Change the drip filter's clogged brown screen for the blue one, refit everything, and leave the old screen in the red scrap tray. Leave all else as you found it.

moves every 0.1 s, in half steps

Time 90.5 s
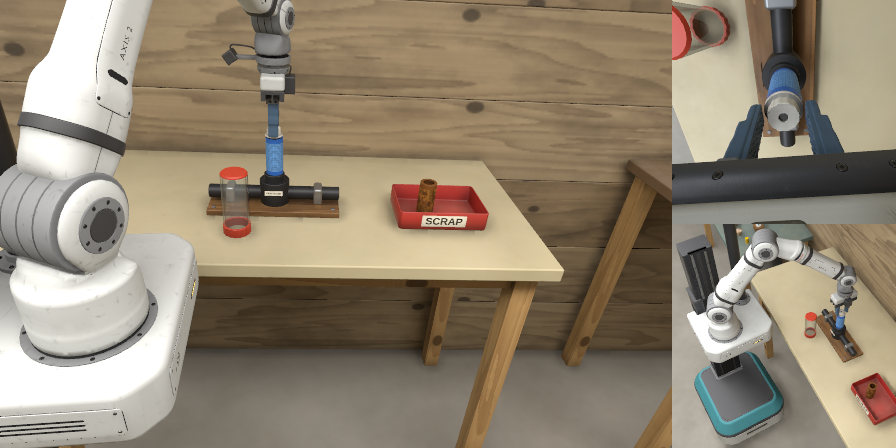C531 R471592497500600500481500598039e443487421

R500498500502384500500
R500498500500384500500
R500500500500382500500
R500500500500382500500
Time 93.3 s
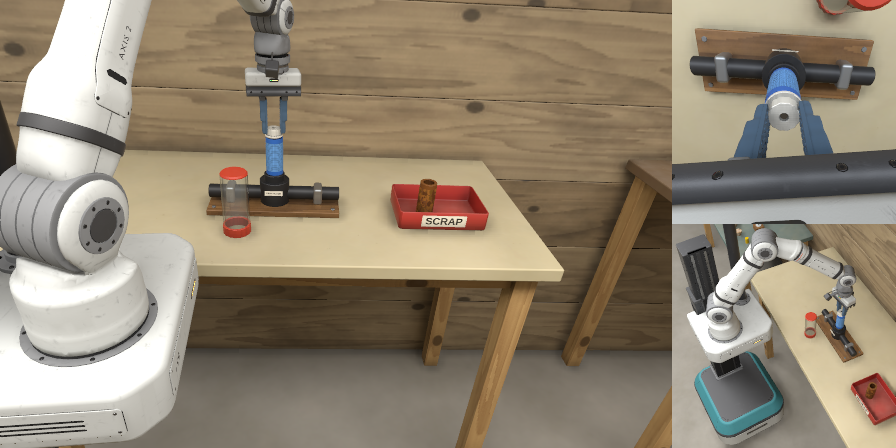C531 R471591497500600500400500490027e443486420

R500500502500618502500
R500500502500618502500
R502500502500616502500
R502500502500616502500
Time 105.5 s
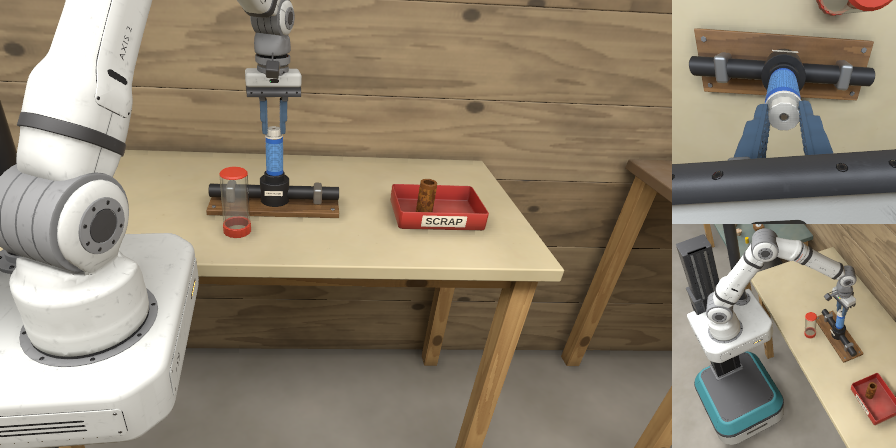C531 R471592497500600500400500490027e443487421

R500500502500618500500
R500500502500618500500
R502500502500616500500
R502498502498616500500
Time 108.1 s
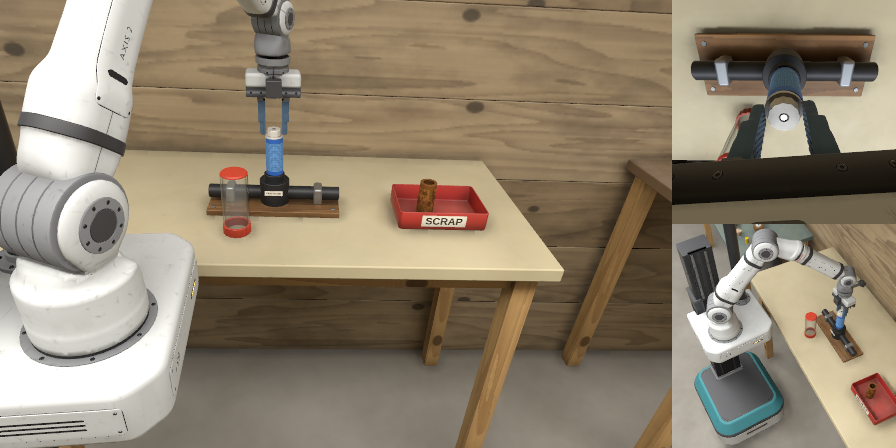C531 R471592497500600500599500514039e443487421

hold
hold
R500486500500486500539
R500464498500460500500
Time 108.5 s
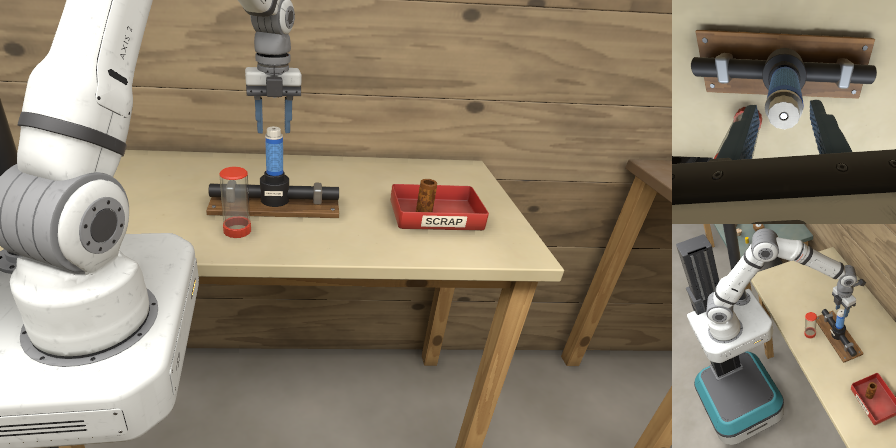C531 R471590497500600500598500522052e443487421

R499440496502430500500
R495420491502406500500
R489414482500392500500
R483420471500388500500
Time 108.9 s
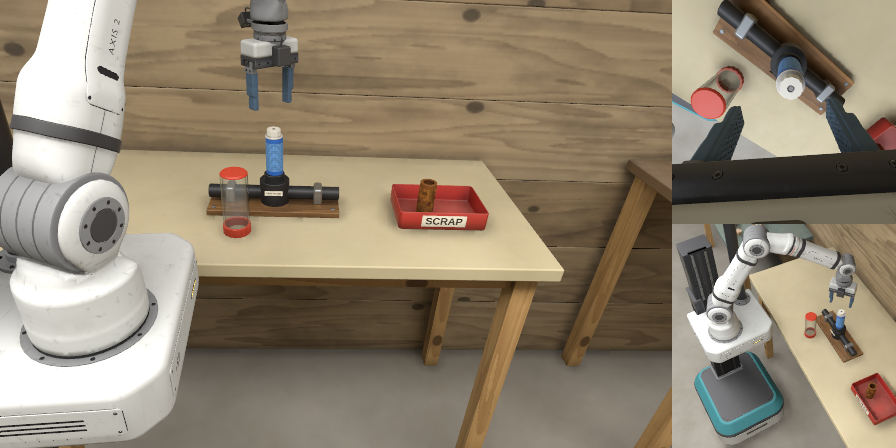C531 R469574495500600500561500579078e441482414

R475448457500386500500
R467484444500386500500
R464520437500386500500
R462546435500386500500
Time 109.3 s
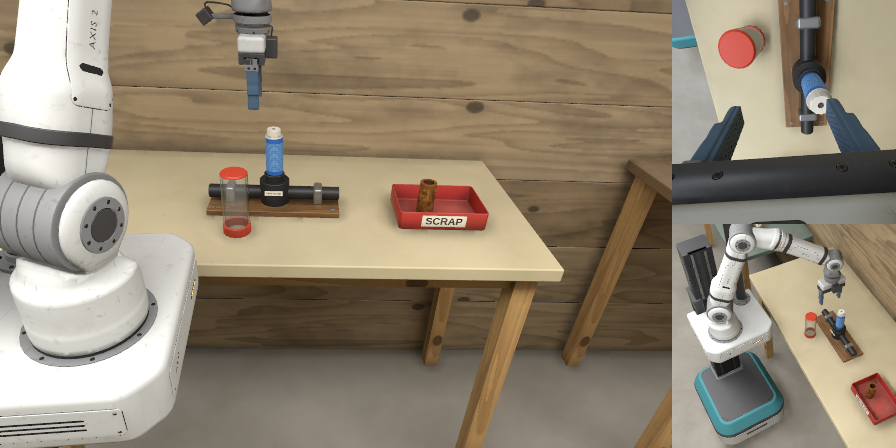C531 R463571484500600500492500600078e436477402

R464566437500384500500
R465576441500384500500
R470578448500386500500
R477578458500386500500
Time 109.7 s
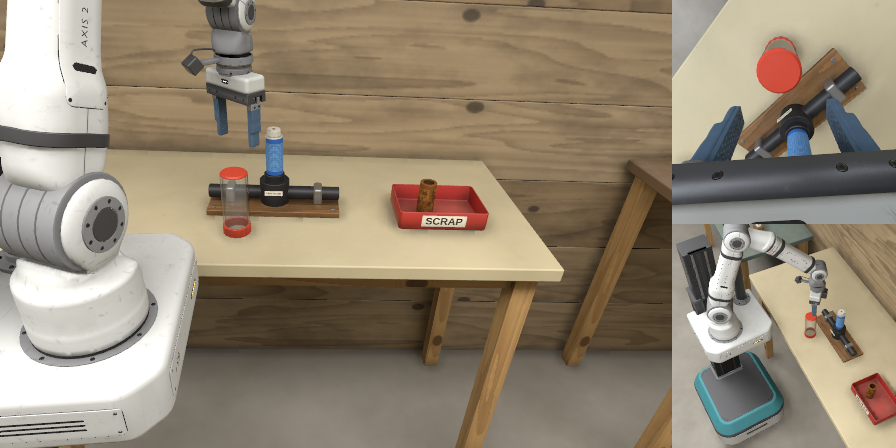C531 R455589470500600501414500551078e433475398

R483568469500396500500
R489552482498414500500
R493532491498442500500
R499514496500474500500
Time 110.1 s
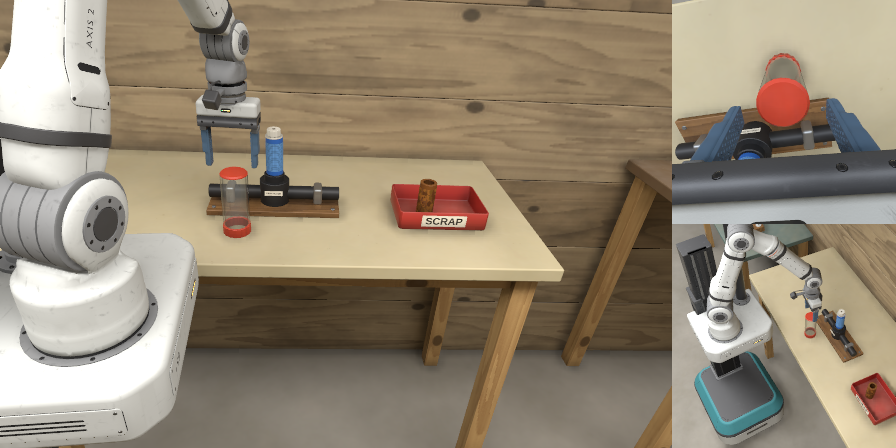C531 R453599467500600500400500499078e434476401

hold
R500498500500500500500
hold
R500510502
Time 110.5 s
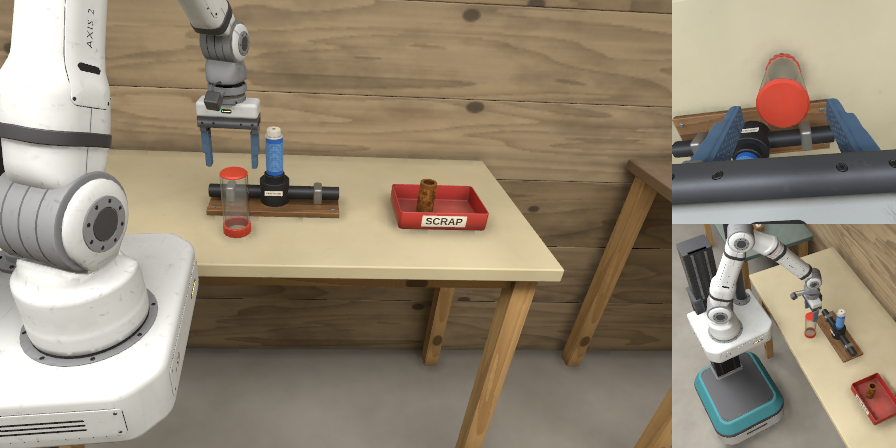C531 R453599467500600500400500499078e434476401

R502530500
R502546500
R502554502
R500550502
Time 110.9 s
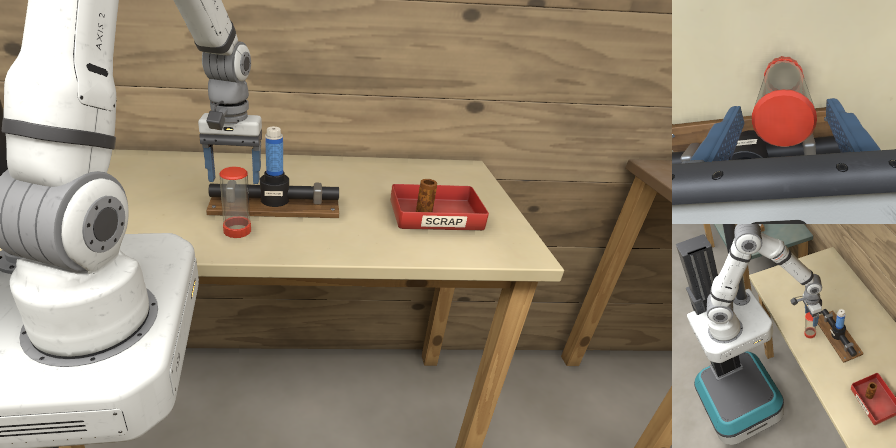C531 R454608467500600500400500499078e436479407

R500544500
R500530500500500500460
R500514500500500500460
R500502500500500500460
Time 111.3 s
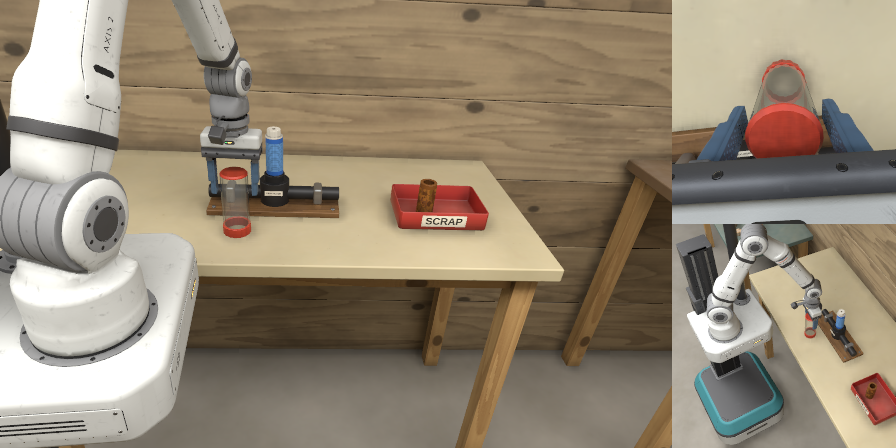C531 R454614467500600500400500499070e438481412

R500500500500500500460
R500500500500500500460
R500500500500500500460
R500500500502500500490
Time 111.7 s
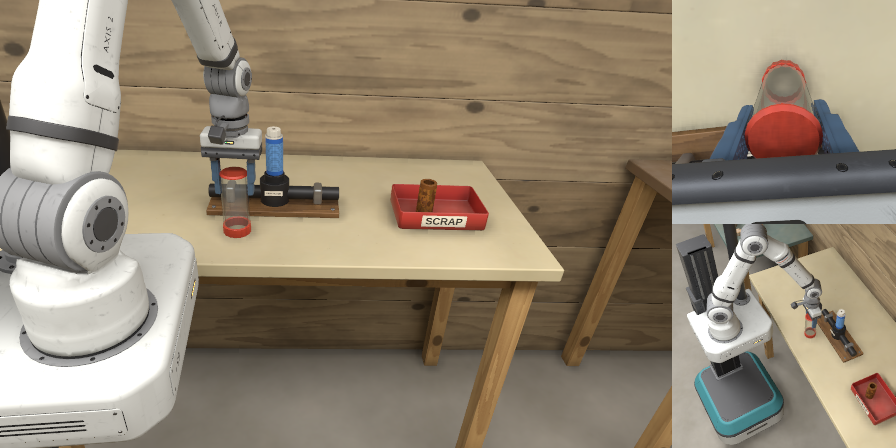C531 R454614467500600499400500499055e438481412

R500500500502500500490
R500484500500500500490
R500456500
R502424502500486500500
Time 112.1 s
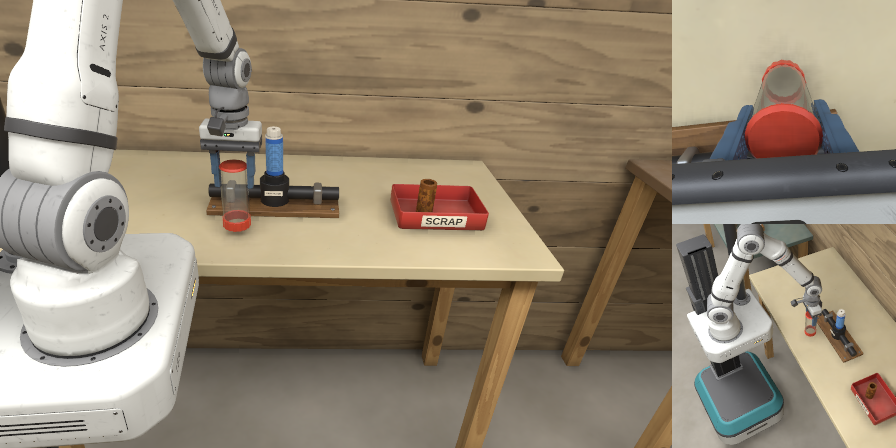C531 R454608467500600500400500498055e437479409

R503396507500462500500
R508384514500434500500
R511380520500412500500
R517384529500400500500
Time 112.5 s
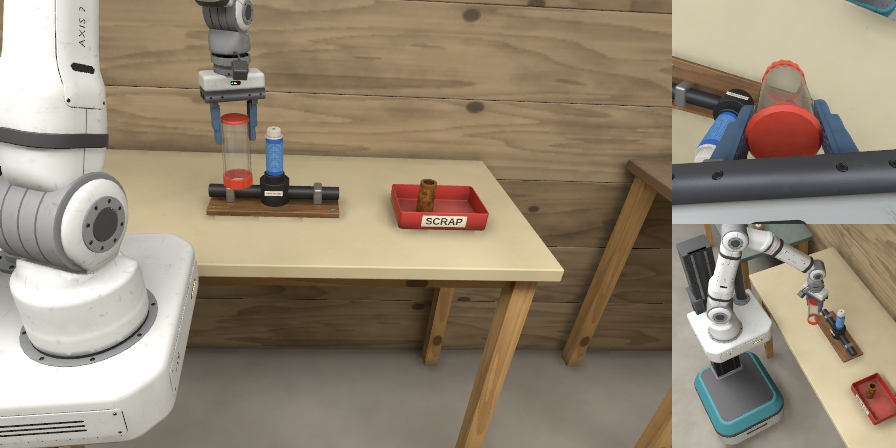C531 R456583471500600500415500448055e433474396

R524390541500396500500
R531398554500394500500
R539410568500396500500
R545432579502396500500
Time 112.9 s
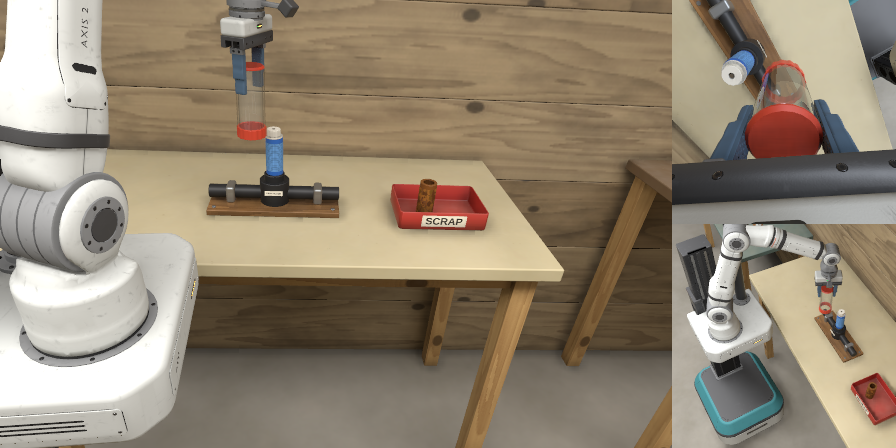C531 R463563483500600500475500403055e434475397

R550462588502396500500
R544494576502406500500
R530522552500422500500
R514528523500446500500
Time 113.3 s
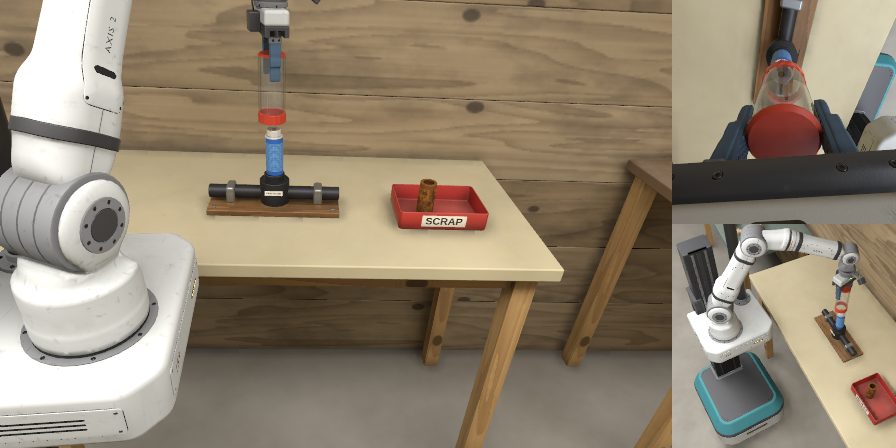C531 R470563497500600499537499407055e440481411

R503516507502474500500
hold
hold
hold
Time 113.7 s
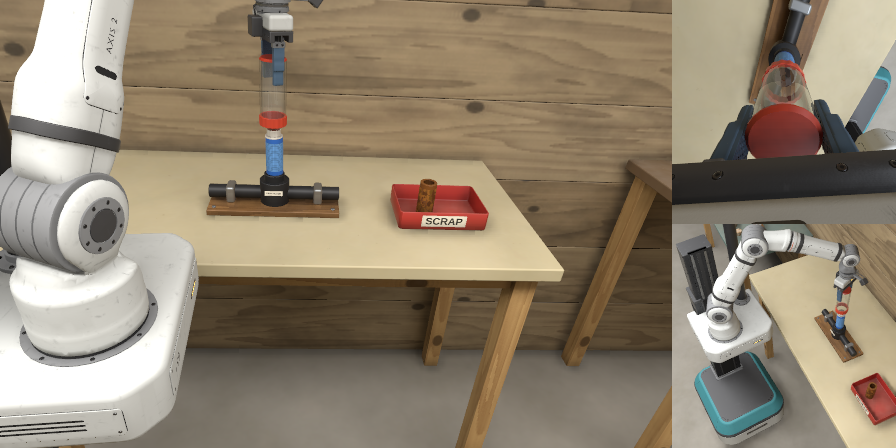C531 R471564497500600500543500410055e440481412

R500522500
R500546498
R500570500
R502582500
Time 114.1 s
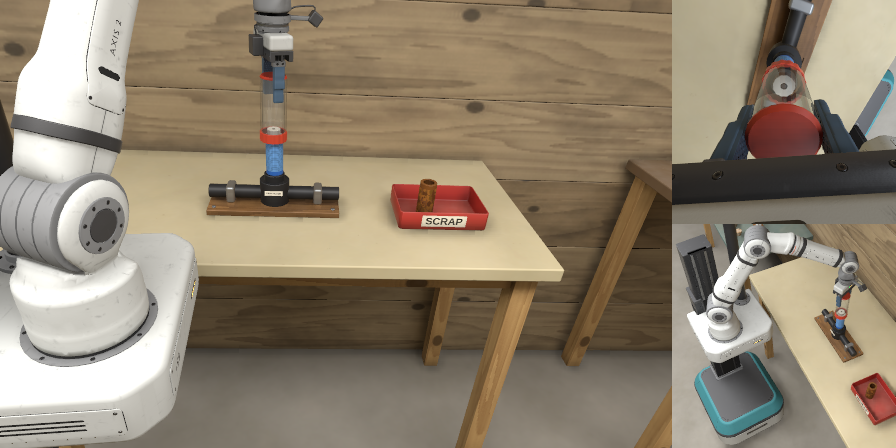C531 R471575497500600500543500410055e441483414

R500586500
R500580500
R500562500
R500542500
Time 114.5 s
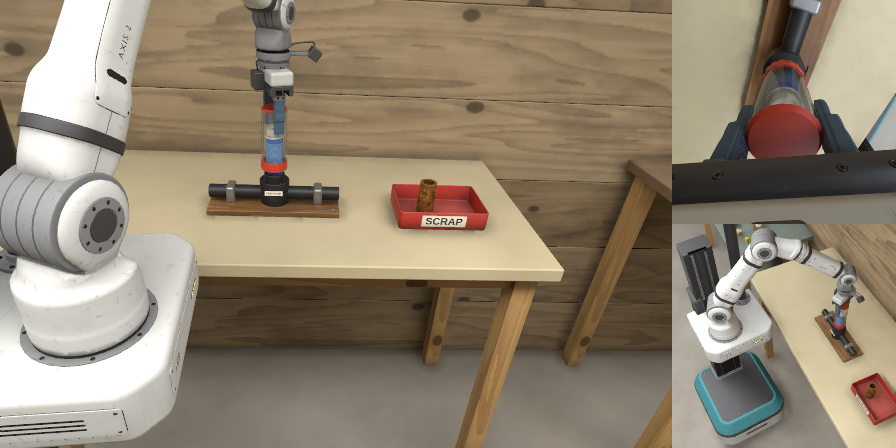C531 R471591497499600500543500410055e443486420

R500528500500500498500
R500522498
R500514500
hold
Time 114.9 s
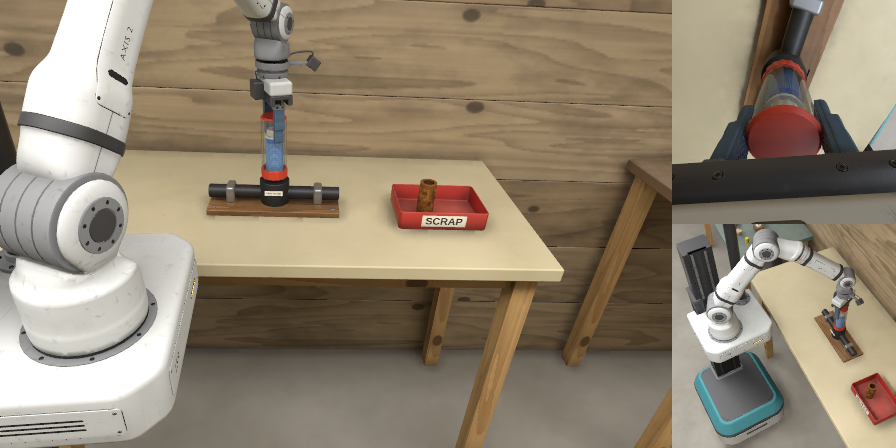C531 R470594497500600500543500410055e444487422

hold
R502502500500546500500
R502502500500592500500
R502502500500612500500
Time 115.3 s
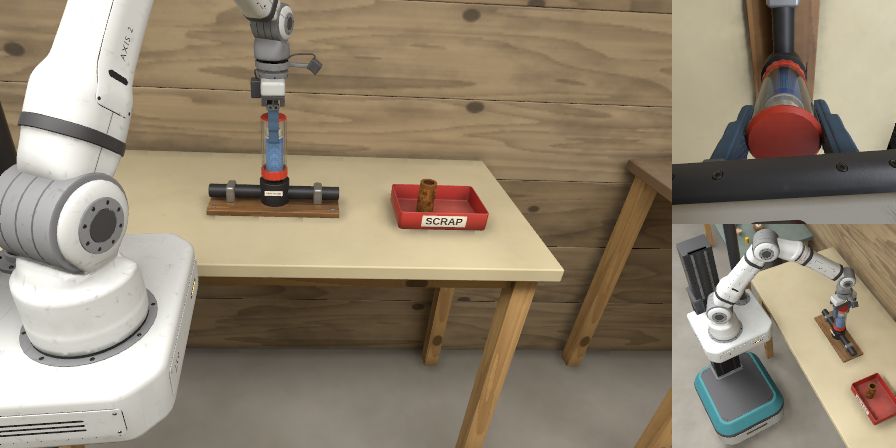C531 R470594497500600500502500400055e444487422

R502502500500614500500
R502502500500614500500
R502502500500614500500
R502502500500614500500
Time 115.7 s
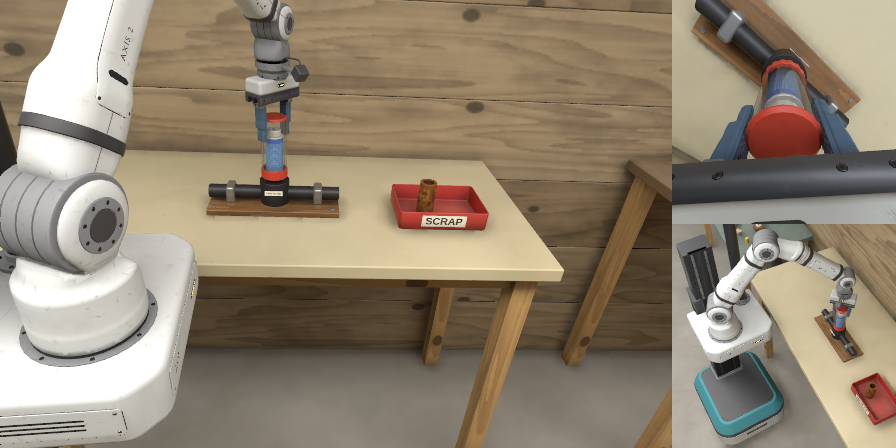C531 R470594497501600500428500431055e444487422

R502502498500614500500
R502502498500614502500
R502502498500616502500
R500502498500616502500
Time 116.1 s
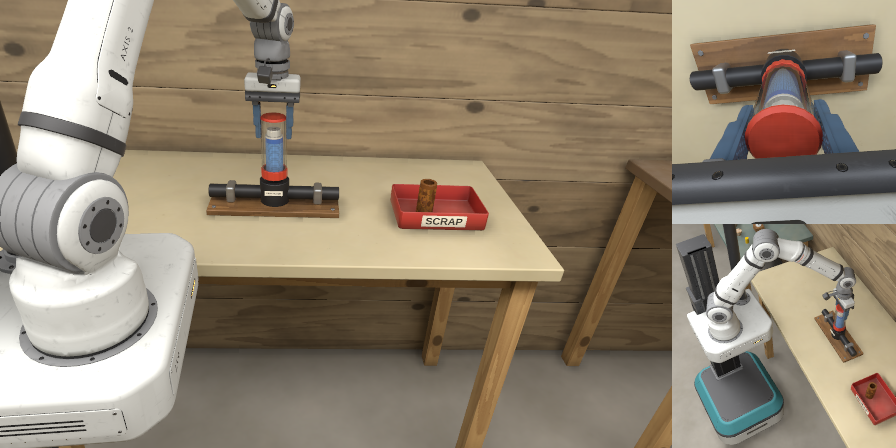C531 R471594497501600500400501507055e444487422

R500502500500614502500
R500502500500614502500
R500502500500614502500
R500502500500614502500
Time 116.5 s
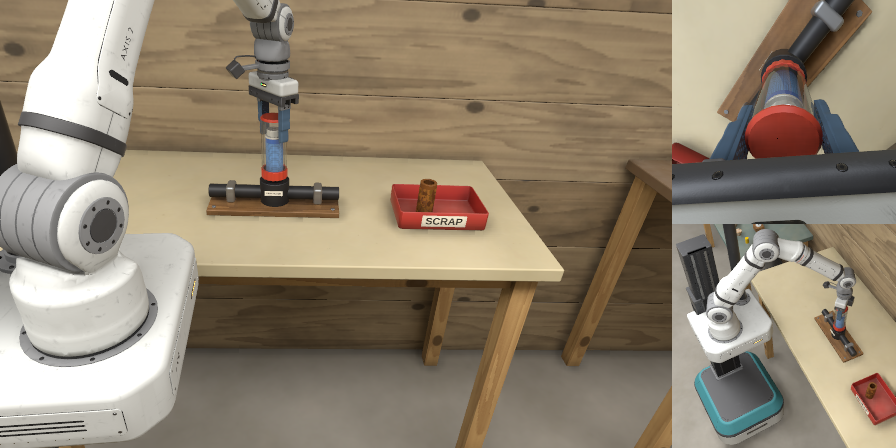C531 R471595497501600500429500571055e444487422

R500502500500614502500
R500502500500614502500
R500502500500614502500
R500502500500614502500
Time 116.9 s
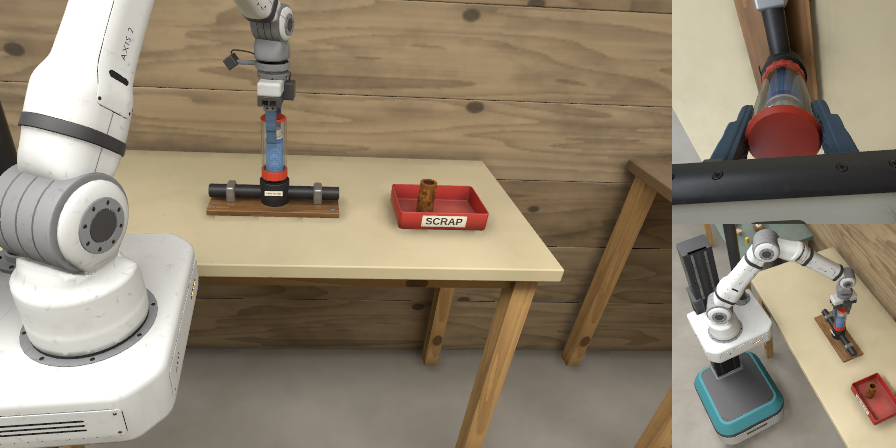C531 R471595497501600500504500600055e444487422

R500502500500614502500
R500502500500614502500
R500502500500614502500
R500502500500614502500
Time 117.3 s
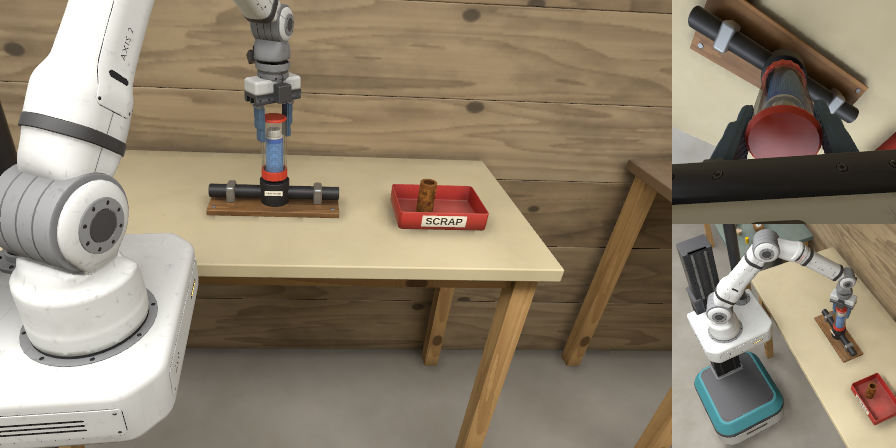C531 R471595497501600500582500557055e444487422

R500502500500608500500
R500502500500570500500
hold
hold
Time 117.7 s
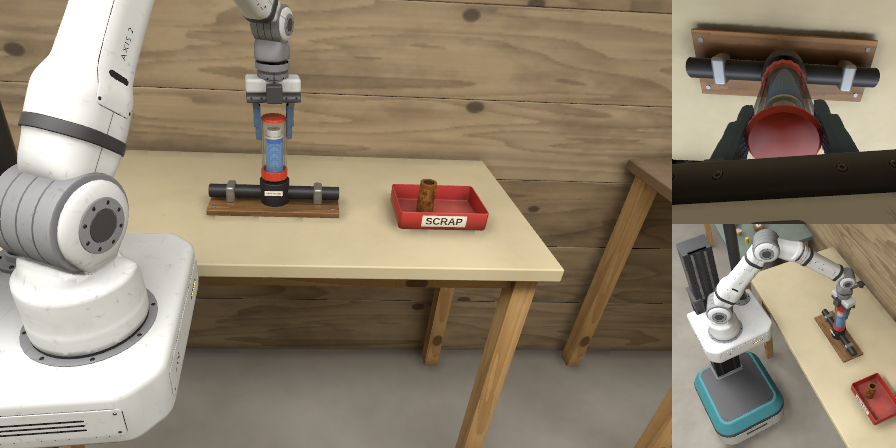C531 R471595497501600500598499519055e444487422

hold
R500502500500502502512
hold
hold
hold
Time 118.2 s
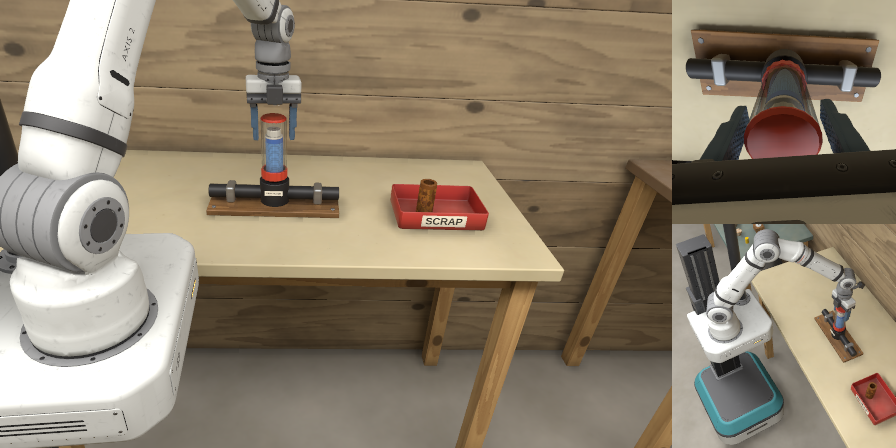C531 R471595497500600500598500519067e444488422

R500500500
hold
R500500500500474500500
R500498500500428500500
R500498500502396500500
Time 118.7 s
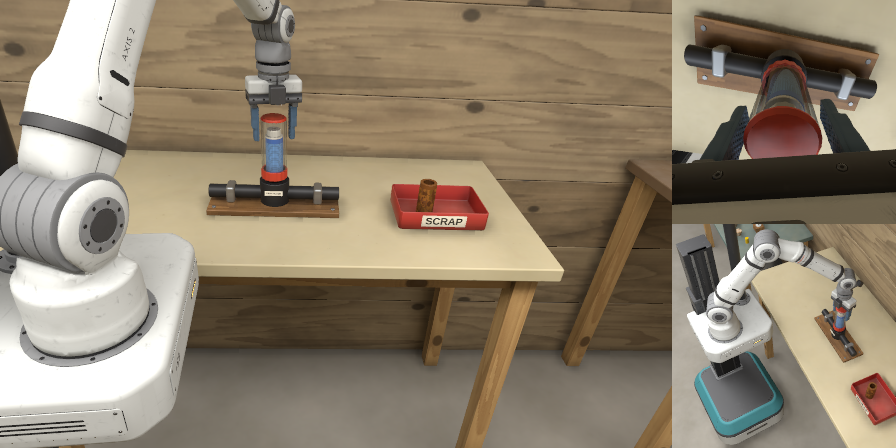C531 R471595497500600500591500541067e444488422

R500500500502384500500
R500500500500382500500
R500498500500384500500
R500498500500384500500
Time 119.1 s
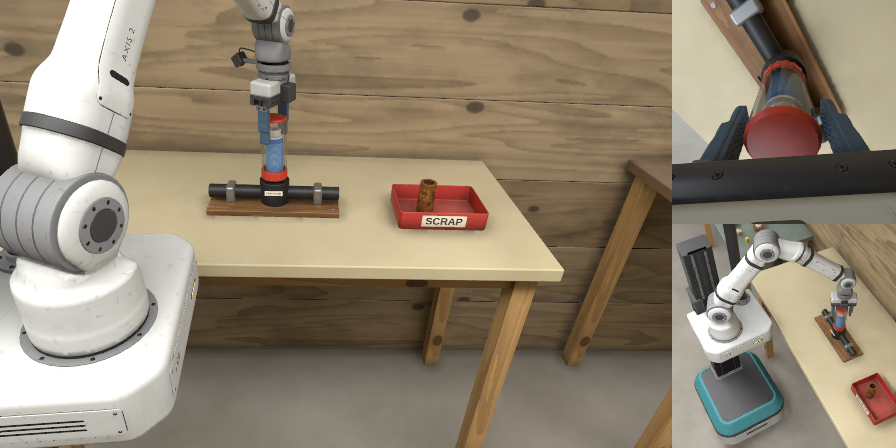C531 R471595497500600500529500596067e444488422

R500500500502384500500
R500500500502382500500
R500500500500382500500
R500498500500384500500
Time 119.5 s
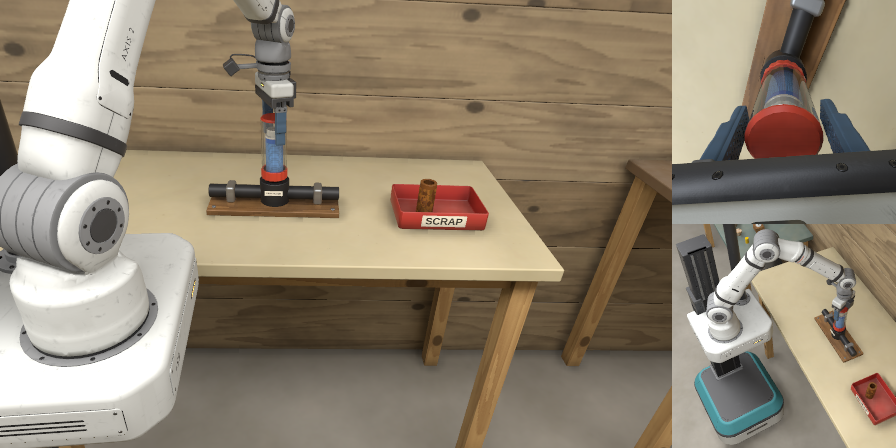C531 R471595497500600500447500585067e444488422

R500498500500384500500
R500500500500384500500
R500500500500384500500
R500500500500384500500
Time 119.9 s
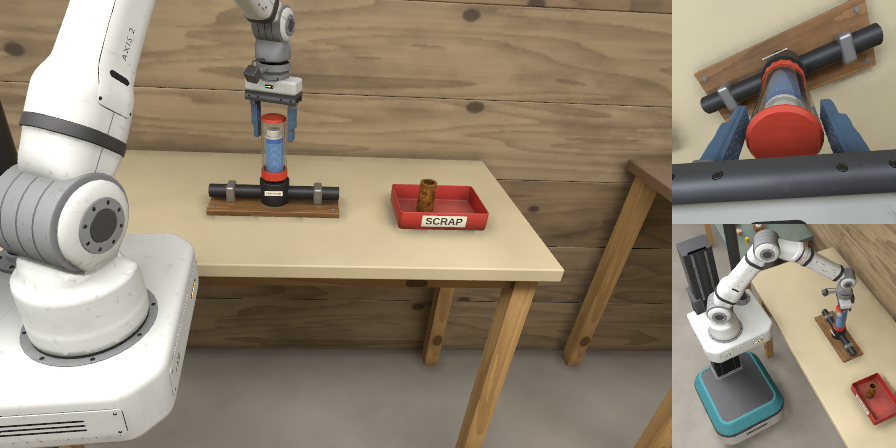C531 R471595497500600500403500526067e444488422

R500498498502382500500
R500498498502382500500
R500500500500384500500
R500500502500384500500
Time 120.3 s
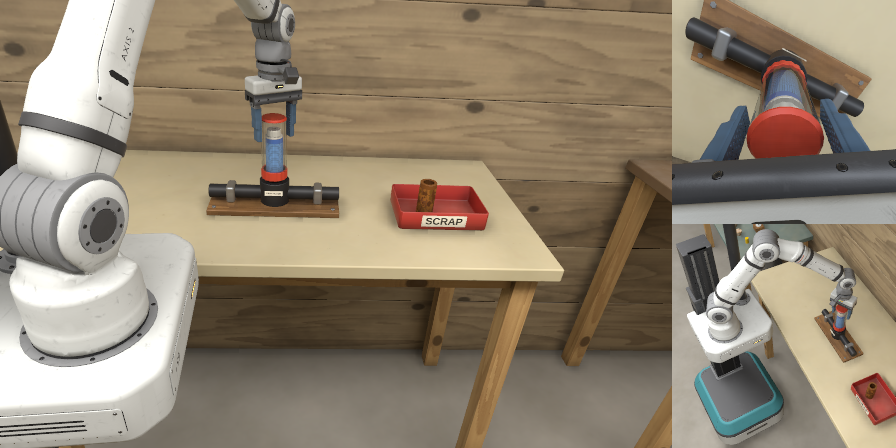C531 R471595497500600500417500444067e444488422

R498500500500384500500
R500498498502384500500
R500498500502382500500
R500500500500408500460
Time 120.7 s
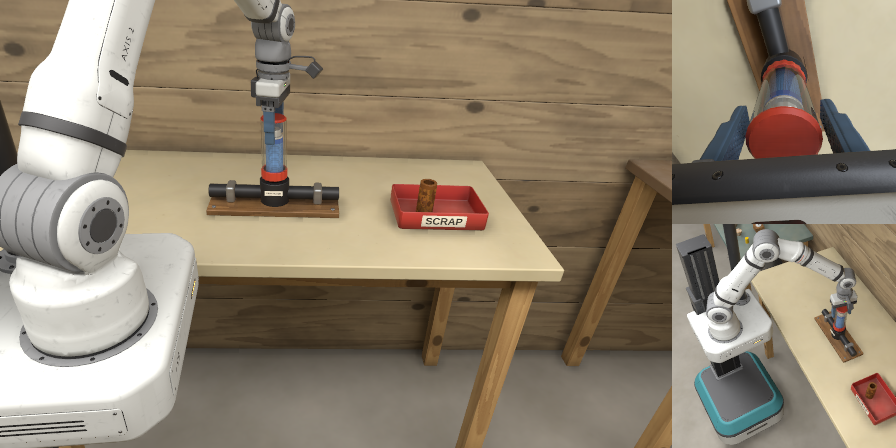C531 R471595497500600500499500400067e444488422

R500500500500454500460
R500500500500488500460
R500500500500500500460
R500500500500500500490
R500500500500500500490
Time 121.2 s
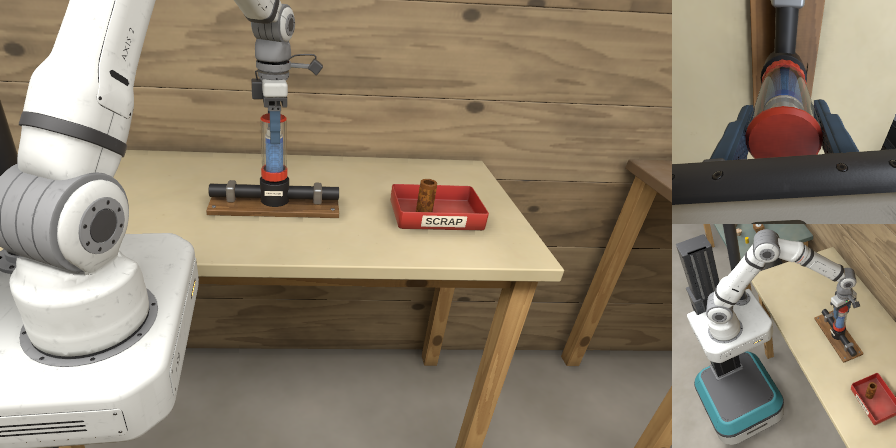C531 R471595497500600500519500402055e444488422

R500500500500526500490
R500500500500572500500
R500500500500604500500
R500500500500616500500
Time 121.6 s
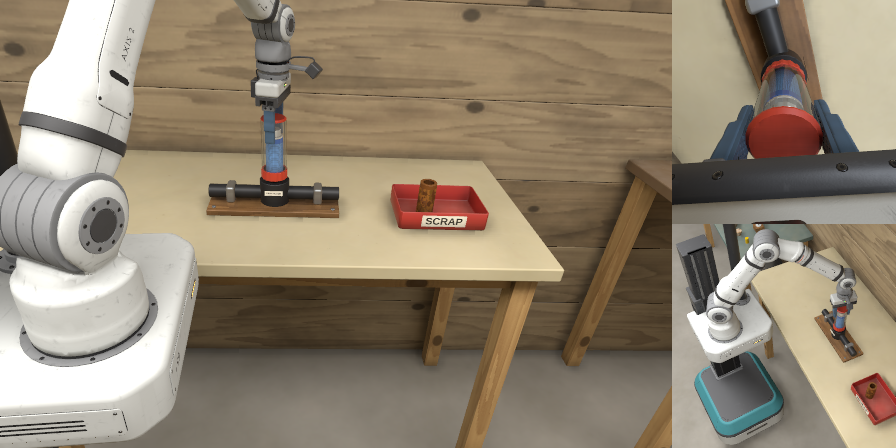C531 R471595497500600500476500403055e444488422

R500500500498618500500
R500500500498616500500
R500500500498616500500
R500500500498616500500
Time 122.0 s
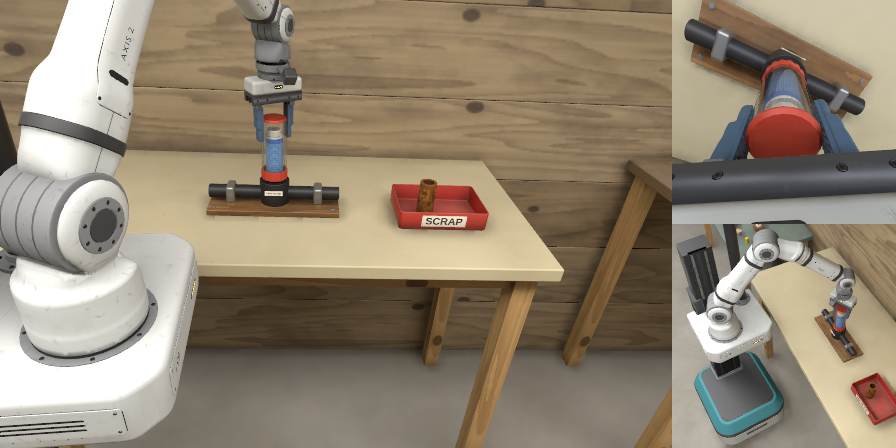C531 R471595497500600501411500455055e444487422

R500500500498618500500
R500500500498618502500
R502500500498616502500
R502500500498616502500
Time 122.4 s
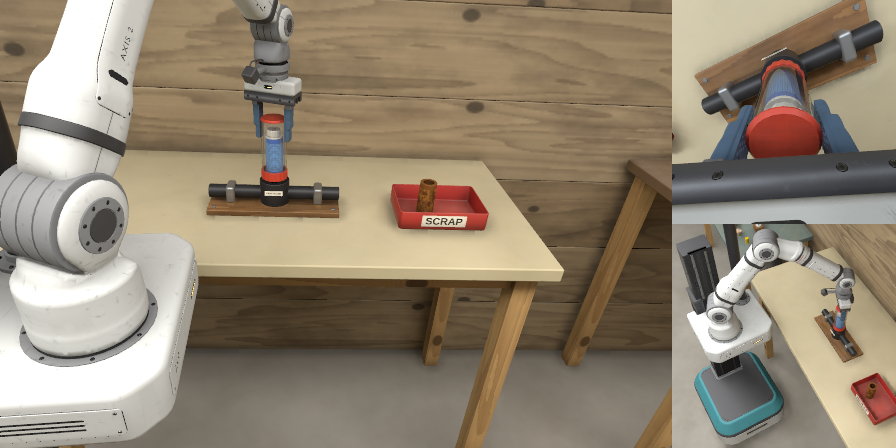C531 R470595497501600501407500538055e444487422

R502500500498618502500
R502500500498618502500
R502500500498616502500
R502500500500616502500
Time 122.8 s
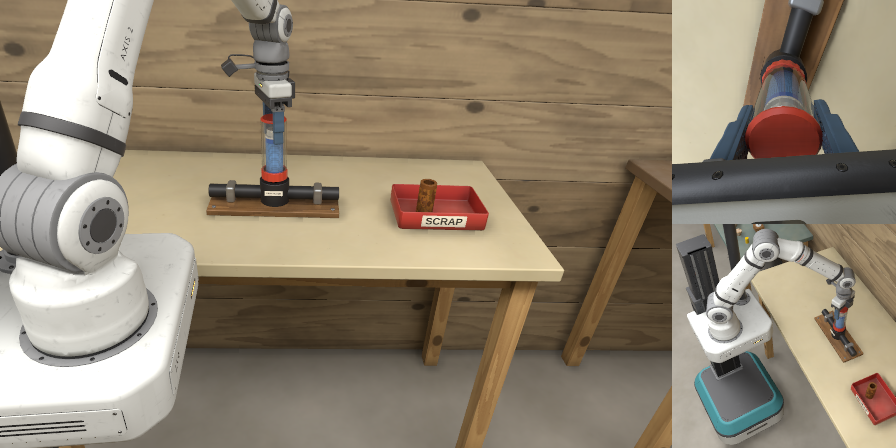C531 R470595497501600500468500595055e443487422

R502500500500618502500
R502500500500618502500
R502500500500618502500
R502500500500616502500
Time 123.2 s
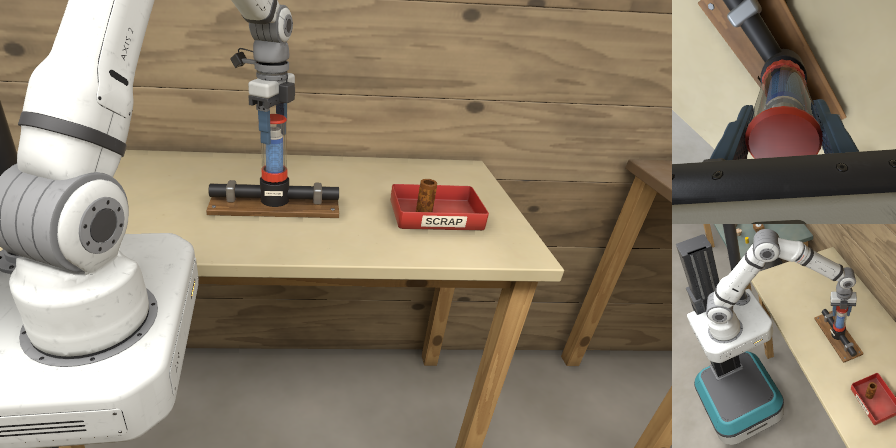C531 R470595497501600500551500586055e443488422

R502500500502616502500
R502500500502618502500
R502500500502592502500
R500500500502546502500
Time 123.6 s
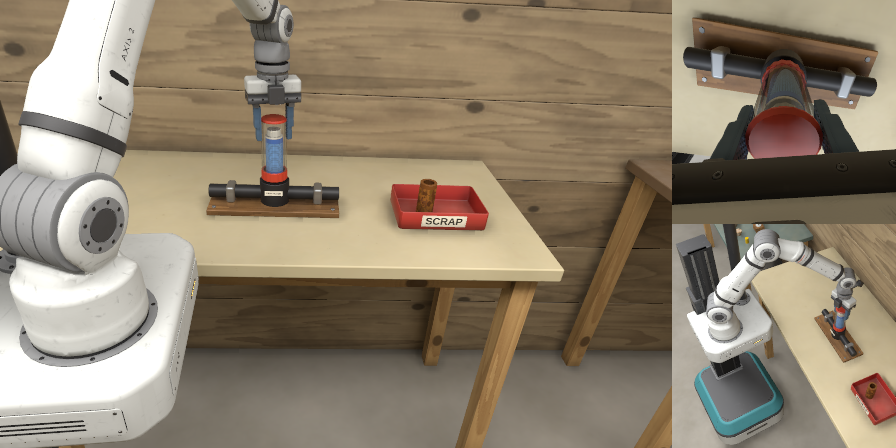C531 R470595497501600499597499525055e444488422

hold
hold
R500500500502500502512
hold
hold
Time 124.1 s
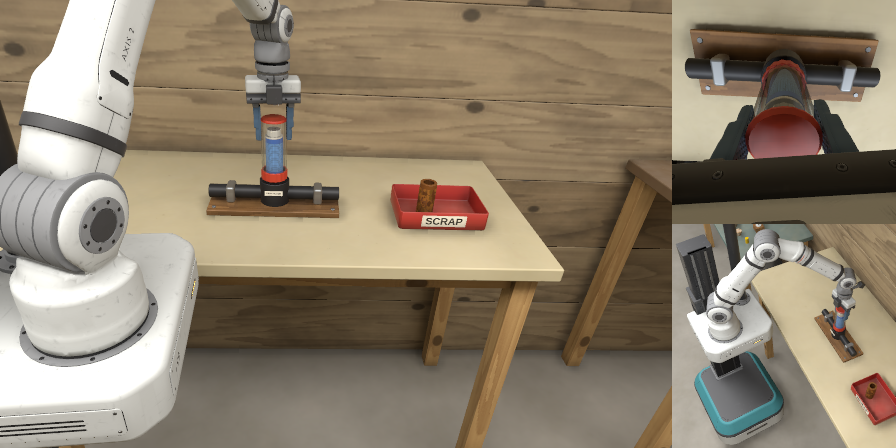C531 R470595497501600499598499519055e444488422

hold
R500498500
hold
R500500500500492500500
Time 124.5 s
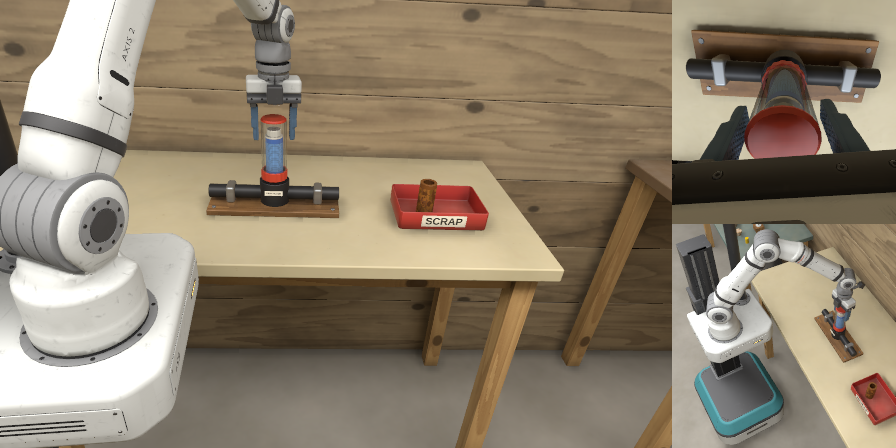C531 R471595497500600500598500519067e444488422

R500500500500452500500
R500500500500410500500
R500500500500388500500
R500500500500384500500
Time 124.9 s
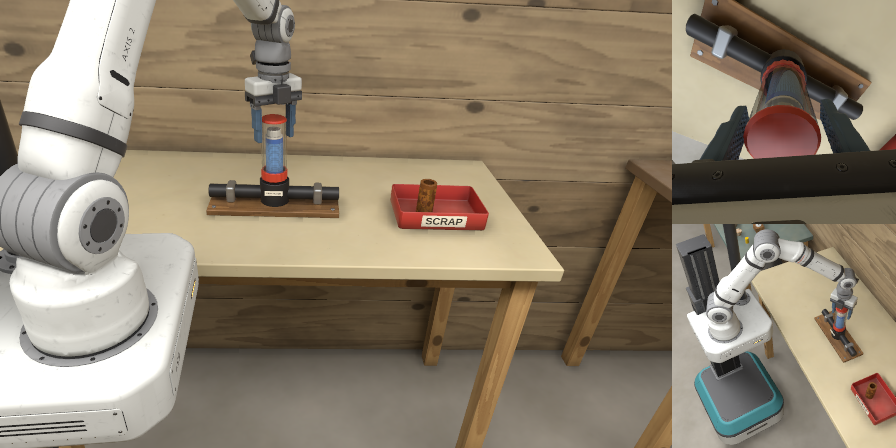C531 R471595497500600500574500567067e444488422

R500500500502384500500
R500500498502384500500
R500498498500382500500
R500498500500382500500
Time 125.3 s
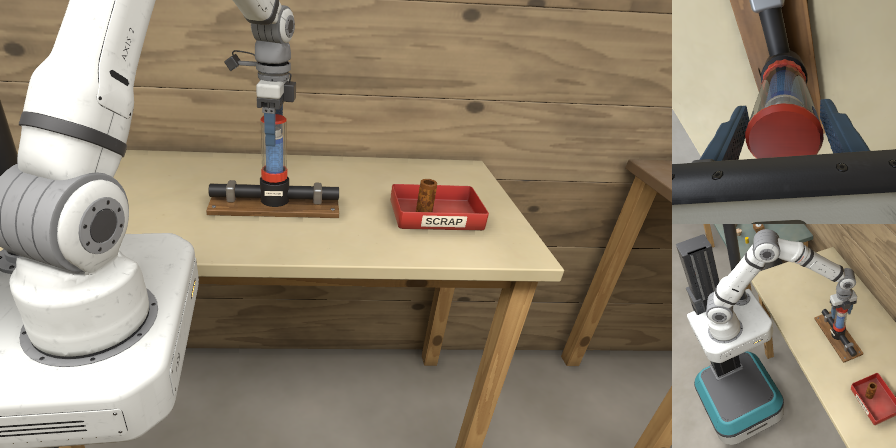C531 R471595497500600500498500600067e444488422

R500500502500384500500
R500500500500384500500
R500500500500382500500
R498500500500382500500
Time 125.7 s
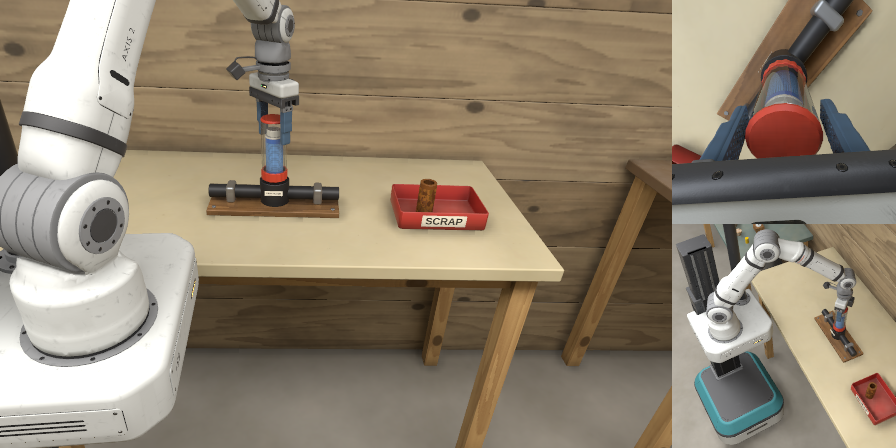C531 R471595497500600500423500563067e444488422

R500500500500384500500
R500500500500384500500
R500500500500384500500
R500500500500384500500
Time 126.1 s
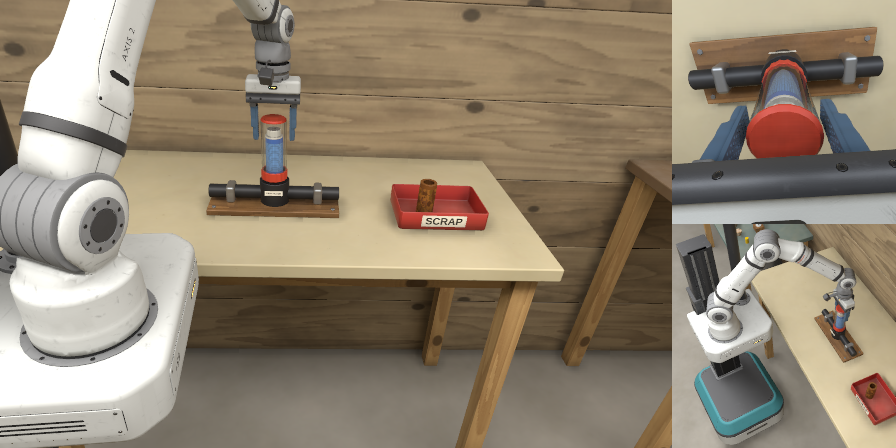C531 R471595497500600500401500483067e444488422

R500498500500384500500
R500498498502382500500
R500500498502382500500
R500500500500384500500
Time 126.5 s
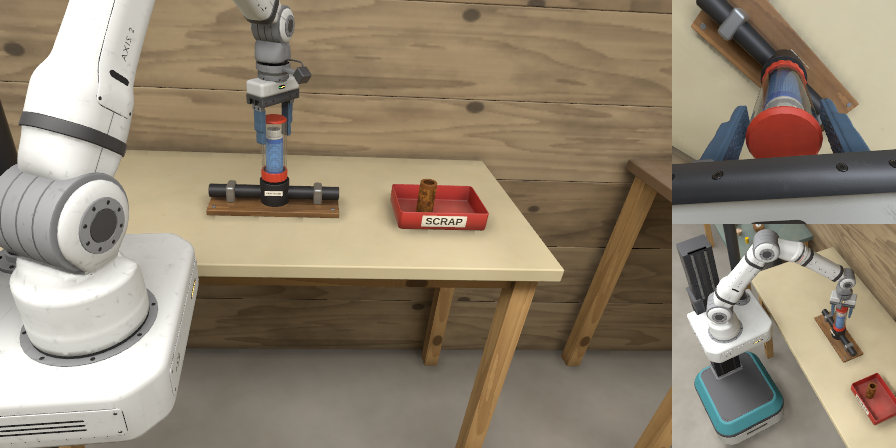C531 R471595497500600500448500414067e444488422

R500500502500384500500
R500500500500392500460
R500500498500430500460
R500500500500474500460
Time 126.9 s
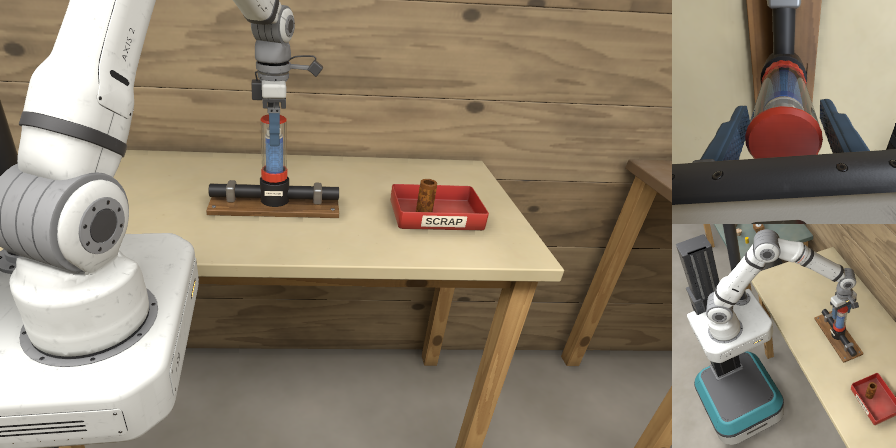C531 R471595497500600500517500402062e444488422

R500500500500496500460
R500498500500500500460
R500498500500500500490
R500500500500508500490
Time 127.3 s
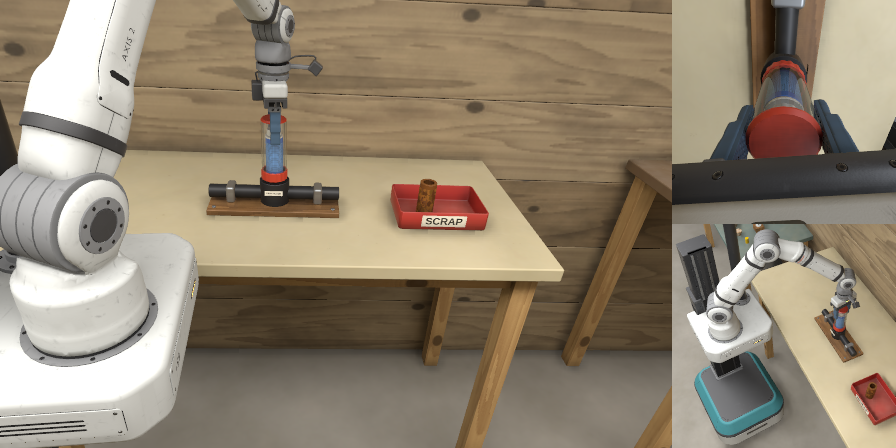C531 R471595497500600500519500402055e444488422

R500500500500548500490
R500500500500592500500
R500500500500612500500
R500500500500616500500
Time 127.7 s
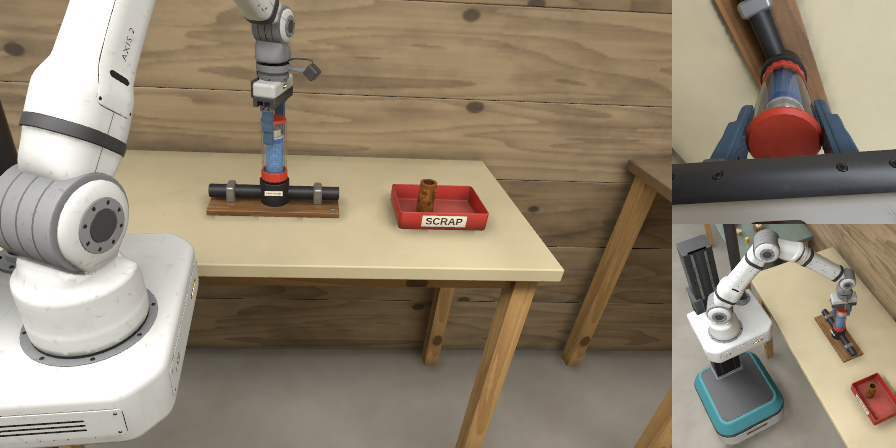C531 R471595497500600500465500406055e444488422

R500500500500616500500
R500500502498618500500
R500500502498618500500
R500500502498616500500
